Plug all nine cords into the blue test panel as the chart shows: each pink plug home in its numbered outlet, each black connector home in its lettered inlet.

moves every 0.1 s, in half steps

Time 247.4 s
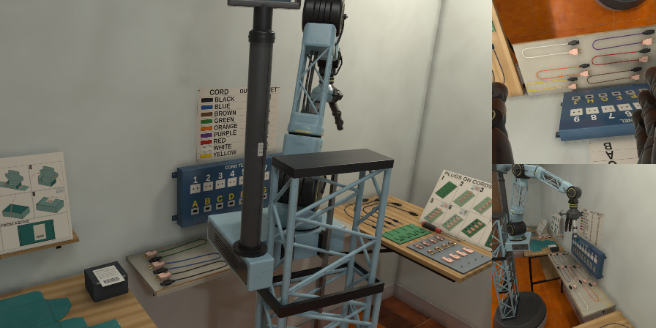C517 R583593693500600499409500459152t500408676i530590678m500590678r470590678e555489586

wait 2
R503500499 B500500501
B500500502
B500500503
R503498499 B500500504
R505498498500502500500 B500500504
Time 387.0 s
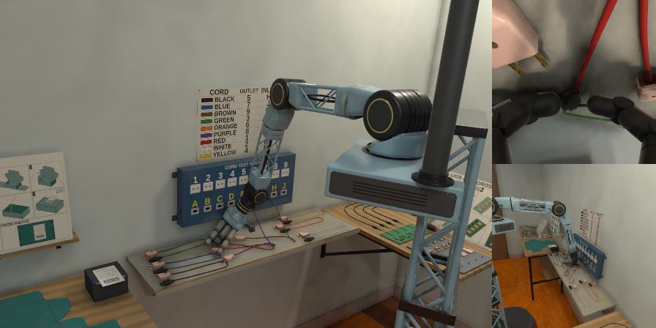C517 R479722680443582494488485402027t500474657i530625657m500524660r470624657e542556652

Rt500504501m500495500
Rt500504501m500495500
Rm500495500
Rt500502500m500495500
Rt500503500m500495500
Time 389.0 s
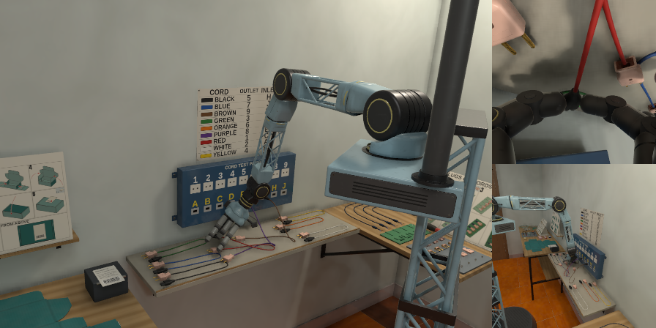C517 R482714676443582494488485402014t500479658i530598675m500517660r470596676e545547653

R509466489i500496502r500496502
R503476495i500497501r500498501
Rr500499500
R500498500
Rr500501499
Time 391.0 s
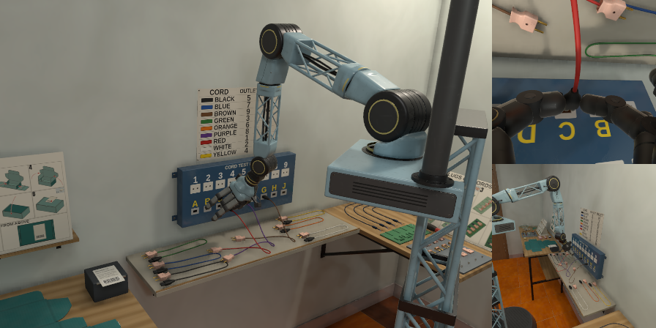C517 R491682676455583533427488433014t500479658i530595676m500516660r470594676e530509635

R479520530t500514492m500478487
R491512513t500515491
Rt500514492
Rt500511494i500499500m500483491r500499501
R500498500t500507496i500498501m500489494r500497502
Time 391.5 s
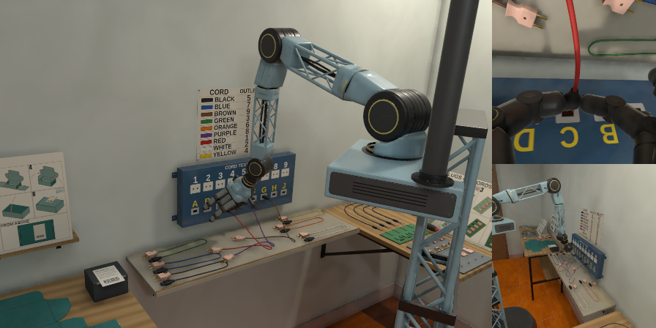C517 R489684679455583534427488433014t500479658i530593677m500516660r470594676e529512636

Ri500499501r500498501
Rr500499500
Ri500501500r500501499
R500500500500502500500
hold
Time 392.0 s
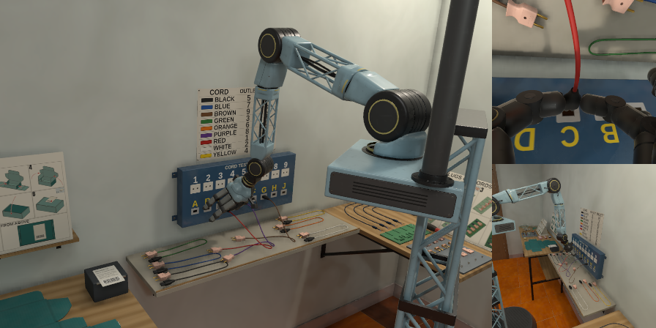C517 R489684679456583534426488433014t500479658i530593677m500516660r470593676e529512636

hold
hold
hold
hold
R495498504498498499500
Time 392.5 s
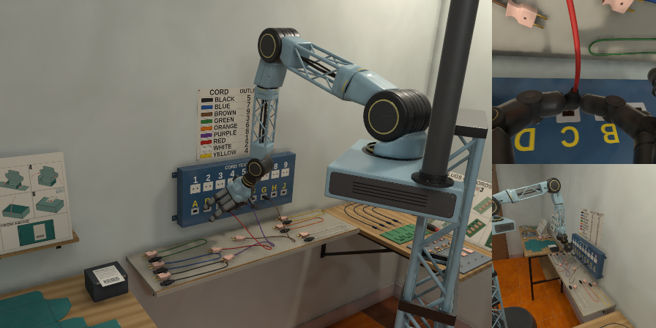C517 R489684679456583534426488433014t500479658i530593677m500516660r470593676e529512636

R491498511496498498500
R491498516494498499500
R494498515494498499500
R496498511t500508496i500501499m500488494r500501500
R493498508t500507496m500489495
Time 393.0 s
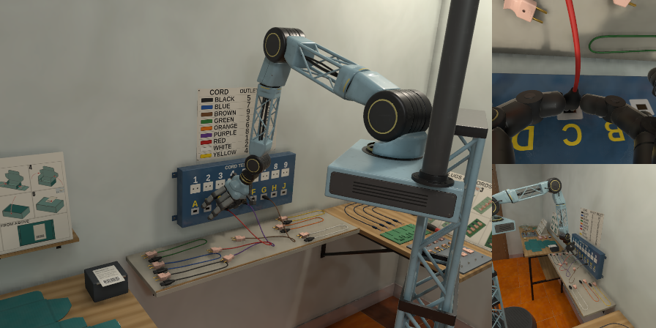C517 R487684683456585530427486433014t500479658i530594677m500516660r470594676e533512639

R494500506
R497500505
R497500505
R495500504
hold
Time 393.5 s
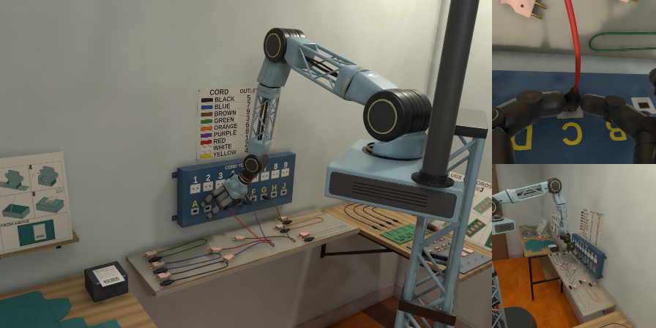C517 R486684684456585530427486433014t500479658i530594676m500516661r470595676e534513639

hold
Rt500508496m500488493
hold
R499500502t500507496m500489494
R497498505
R495500509t500508496m500488494
R494500511t500509495m500486492
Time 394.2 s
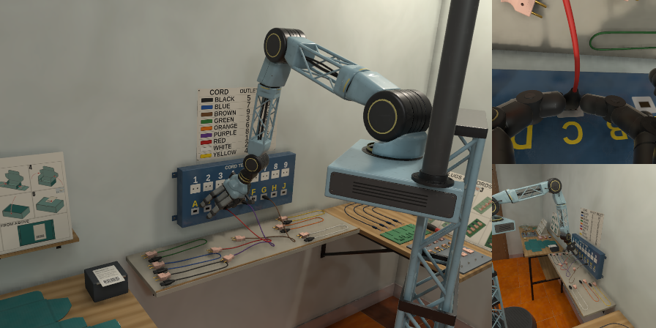C517 R486684684456585530427486433014t500479658i530594676m500517661r470595676e534513640

R491502511t500510494m500484490e509506509
R491502511t500512493m500481489
R492502514t500513493m500479488
R489502517t500514492m500477486
R488502518
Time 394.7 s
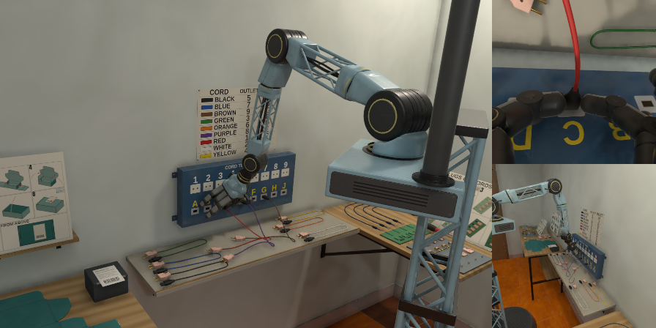C517 R485684686456585530427486433014t500479658i530594676m500517660r470595676e535514641

hold
hold
R495500509
R498498504
hold
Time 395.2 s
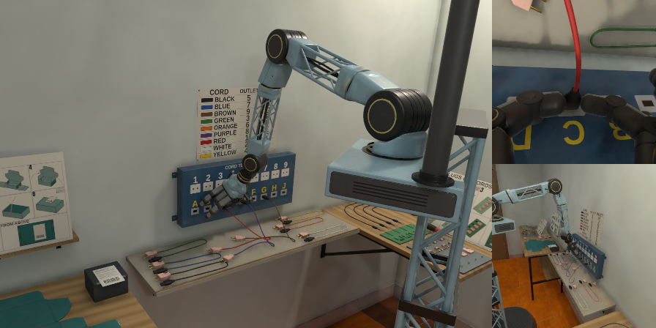C517 R485684686456585530428486432014t500479658i530594676m500517661r470595676e536514641

R498498504
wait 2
Rt500507496m500488493
Rt500499500m500499500
Rm500501500
Rt500499500
Rt500498500m500502500
Rt500498500m500502500
Rt500497500m500503500
Rt500498500
hold
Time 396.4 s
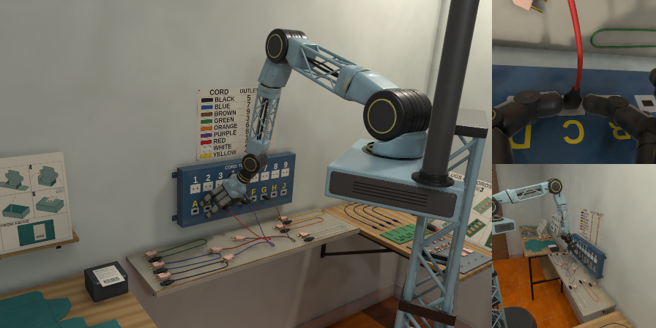C517 R485684686456585530428487432021t500476658i530594676m500520661r470595676e536513641

hold
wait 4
R501502498499506497500
R500504491501510489500r500501500
R502508485503510486500
R501508482504510484500r500499500
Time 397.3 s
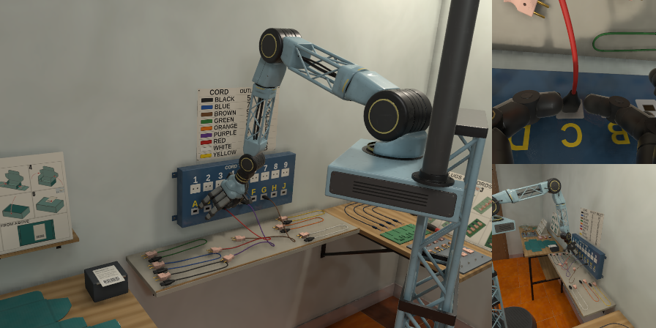C517 R485685684462587532425491434022t500476658i530594676m500521661r470596676e528513635

R502506488502508488500i500504498m500501500r500503499
Rt500501500i500515492r500516491
Ri500517491r500517491
Ri500521487m500500499r500516490
Rt500503500i500519486m500495499r500517487
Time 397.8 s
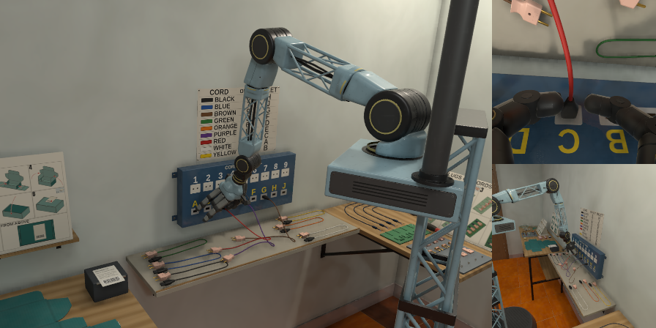C517 R485686683468588534422496437022t500476658i530611667m500521661r470612667e522513630

Rt500505500m500494499
Rm500495500
Rt500499500m500495500
Rm500495500
Rm500495500
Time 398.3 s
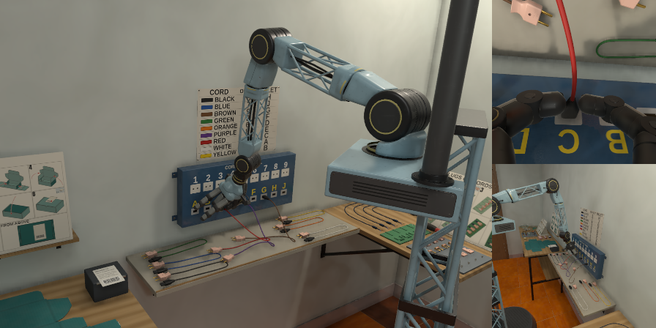C517 R485686683468588534422496437013t500479658i530624657m500515660r470624657e521513629

Rm500495500
Rm500495500
Rt500501500m500498500
Rt500506498i500498502m500495496r500498502
Rt500511496i500495505m500488492r500493506
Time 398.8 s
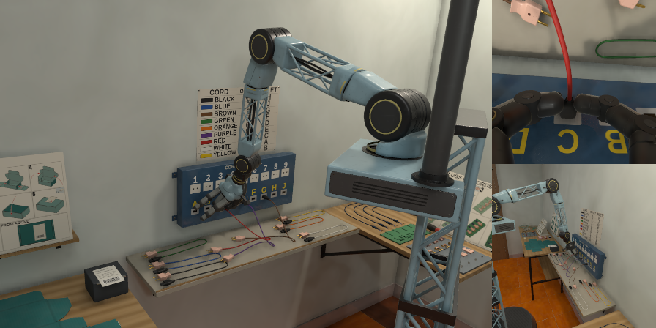C517 R485686683468588534422496437009t500477658i530624657m500510660r470624657e521513629

Rt500514493i500493506m500482487
Rt500514493i500492506m500481487r500492506
Rt500515492i500492506m500479486r500492506
Rt500516491i500492506m500478485r500492506
Ri500492505r500492505
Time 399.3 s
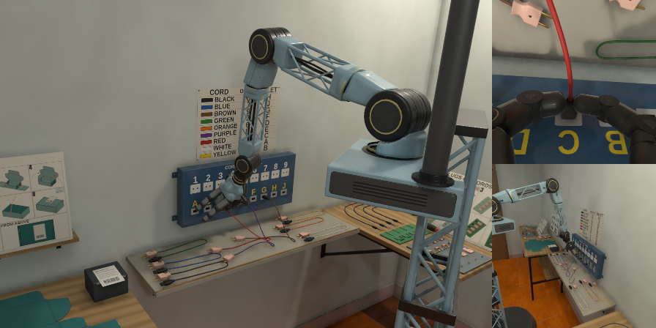C517 R486686683468588534422496437007t500479658i530614666m500510660r470613666e521513629

R496498503i500492505r500492505
R495496504i500492505m500479486r500492505
R494494506i500492505r500492505
R492496510i500492505r500492504
R491498513
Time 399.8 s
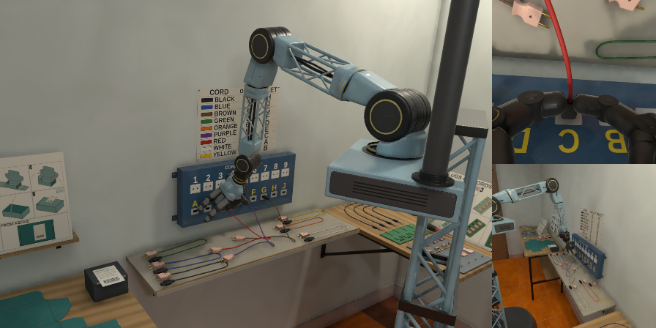C517 R486685682468588534422496437006t500480658i530602673m500509660r470601674e521513629

R487496516
R485496519i500498501r500496502
R484496521502500501500
hold
hold
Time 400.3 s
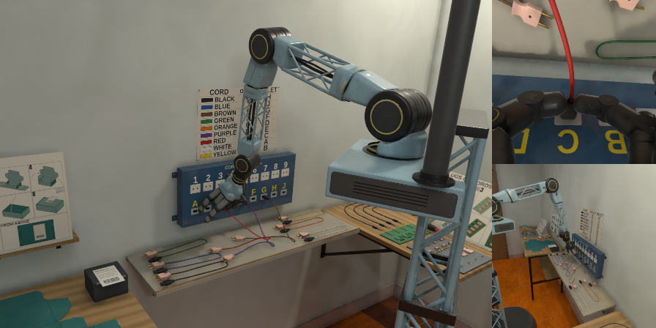C517 R486685682469589534422496438006t500480658i530598675m500510660r470595676e521513629

R488496518
R490496515
R492496514
hold
R492496514
hold
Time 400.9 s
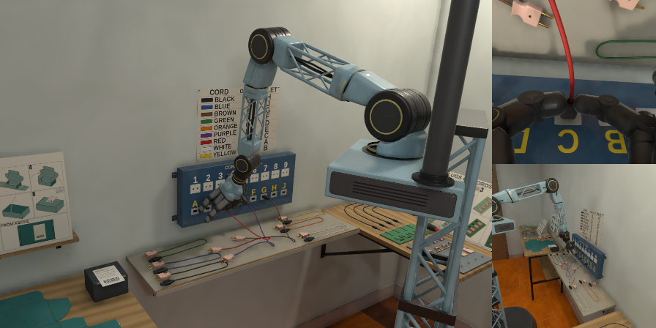C517 R486685682468588534422496438006t500480658i530598675m500509660r470594677e521513629

hold
R494496511t500507496m500488493
R495496509t500501500m500499500
Rt500499500m500501500
hold
Rt500498500m500500499
R500496500m500500499
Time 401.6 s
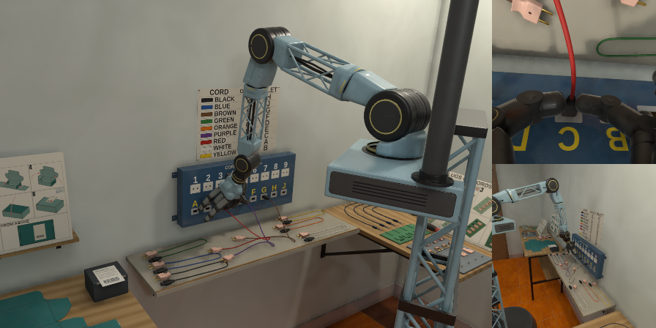C517 R485685683468588535422496437009t500479658i530598675m500512660r470594677e521512629

R504478493t500494499i500502499m500504499r500502499
R511458483t500493500i500514492m500512500r500516491
R528448463t500492500i500516490m500514500r500519489
R536452442500498500500t500502500i500515490m500503500r500519488
R515466431499488502500t500501500i500512491m500501500r500515489
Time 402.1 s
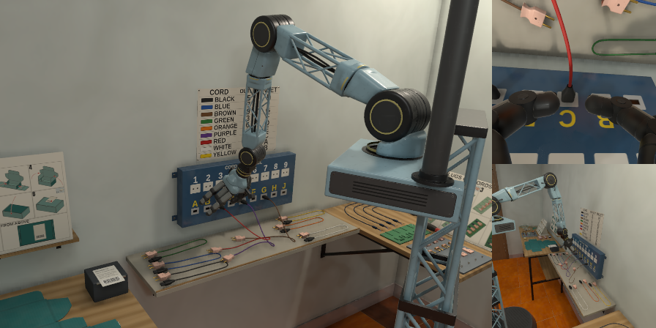C517 R490675676468588535423496437027t500472658i530612667m500523660r470611667e522501624

R485484428498478504500t500498500i500512491m500503500r500512491
R452502442498470504500
R430512457495466504500t500497500i500505495r500505496e514514524
R419516464495464504500t500500501i500502498r500502498e524522539
R420516467496462507500t500501500e527528542
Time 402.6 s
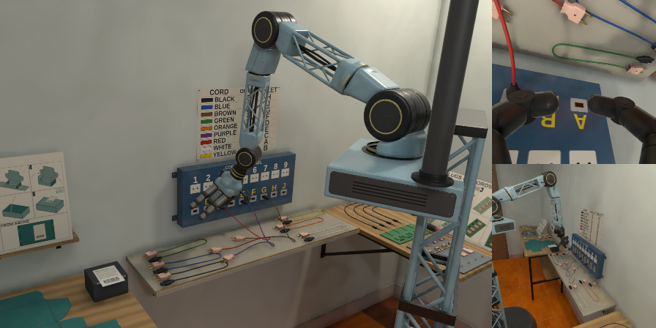C517 R477675661457587522442493419031t500471658i530623658m500525660r470624658e524501625

R418516466496462507500r500501499e529534546
R417516463494462506500
R416520465494462506500
R423526466494464506500
R433530468495468504500
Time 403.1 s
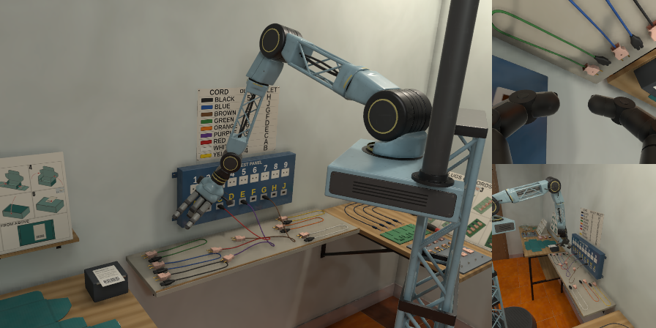C517 R455681650449586502474487404030t500472657i530624657m500526660r470625657e531513638

R444530469494472503500
R450532470494474503500
R454530475495478504500
R456530476495480504500e575626558
R458530472495480504500e558624539
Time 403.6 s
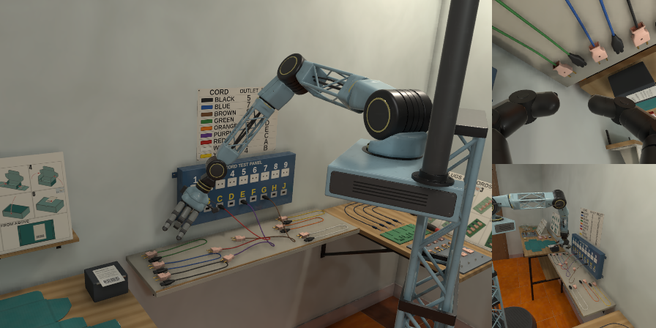C517 R441689642449585487497483401030t500472657i530624657m500526660r470625657e550541656

R455532478495478504500e540624522
R447536489495478504500e516618504
R443538496496480503500e500610491
R456556496496486503500e487600482
R477574501499494502500e491594479
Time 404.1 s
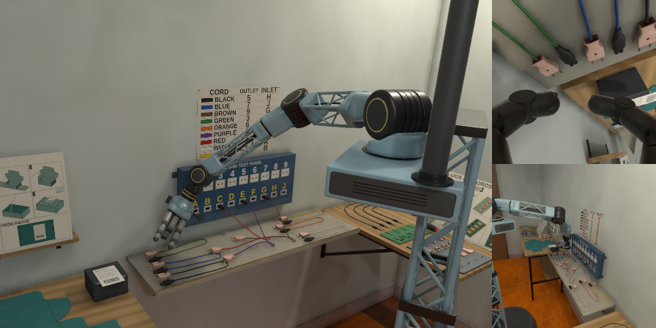C517 R428700638451583474516479403030t500472657i530624657m500526660r470625657e553571656

R490572506501498503500e493576480
R495558504e495554484
R498532504e496528491
Re499508497
hold
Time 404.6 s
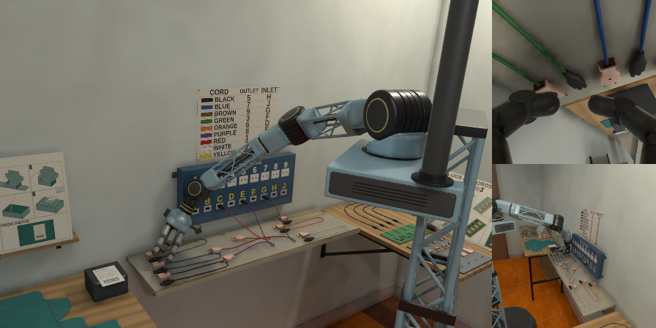C517 R426713639450583473517480404030t500472657i530624657m500526660r470625657e552584652

hold
R502518505504502502500
R502534513508502502500
R501538510506502501500
R499532506504502502500
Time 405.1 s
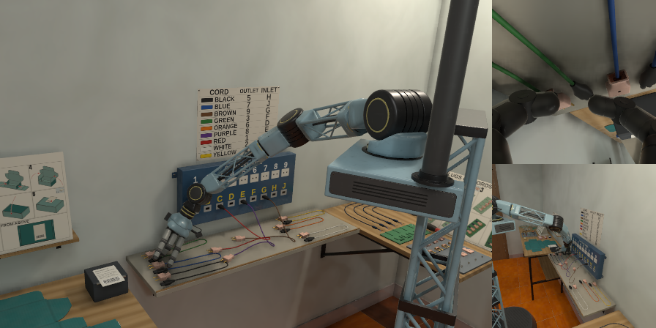C517 R426718641449583477517483403030t500472657i530624657m500526660r470625657e551587651

R496526495
R490516490
R483508486
R481506480i500499501
R485506485t500500501
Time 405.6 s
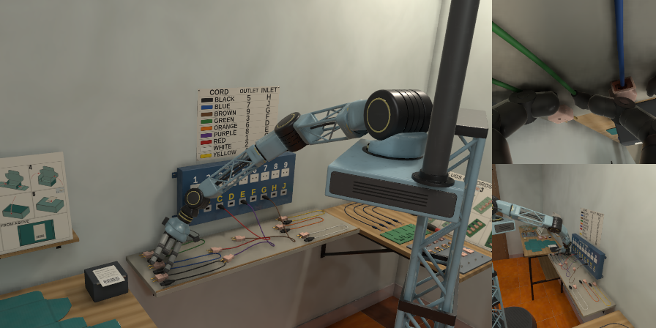C517 R424722639449583478516484403030t500472657i530626656m500526660r470625657e548589649

hold
Rt500500501
Ri500497503
R498504495
R493506492500506500500i500496503
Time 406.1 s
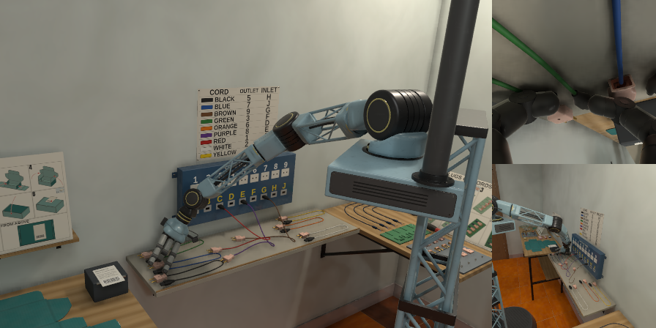C517 R423722638449583478516484403030t500472658i530626656m500525660r470625657e547589648

R491506488500512500500i500498502
Rt500502500i500497502m500499500
Rt500505500i500499501m500496501
hold
Rt500505500m500495500
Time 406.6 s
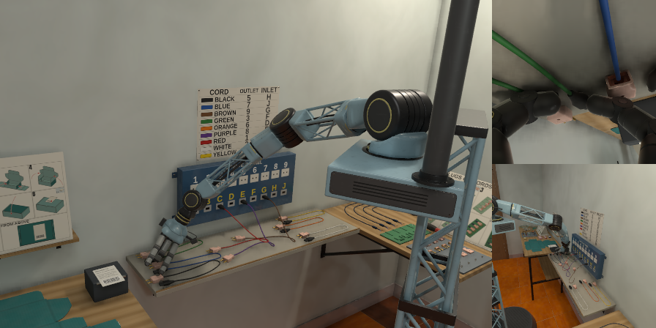C517 R422722637448583481511485402026t500474658i530627655m500523660r470625657e544586648

Rt500504500m500495500
Rm500500499
Rt500504500m500502500
hold
Rt500504499
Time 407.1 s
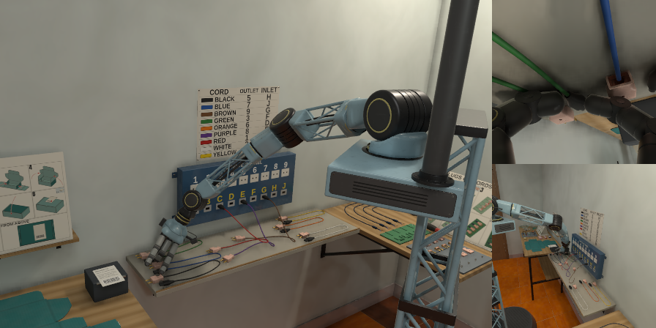C517 R422722637448583481511485402021t500478659i530627655m500522660r470625657e544586648

Rt500504499
Rt500504499
Rt500504500
hold
Rt500503500
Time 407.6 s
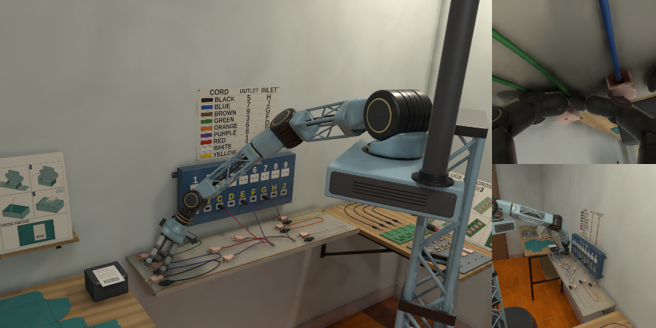C517 R422722637448583481511484402017t500482658i530627655m500522660r470625657e544586648

Rt500503500
Rt500503500
Rt500503500
Rt500503500
Rt500503500
